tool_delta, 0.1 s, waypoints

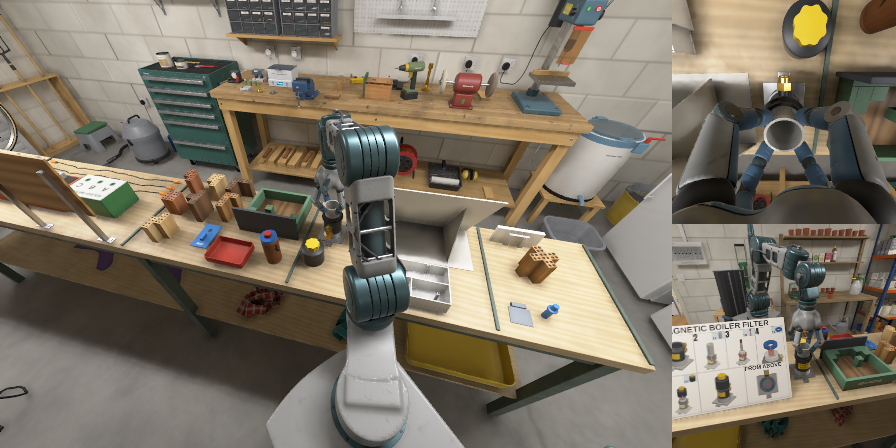R -12 571 664, 0 100 0, -52 0 85, 47, tips 0 -33 157, 34 0 157, 0 33 157, -33 0 157. Base. Camera 713, 0 71 71, 100 0 0

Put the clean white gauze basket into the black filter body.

R500500512500500500485t500509497i486500495m500486495r514500495 B500500500
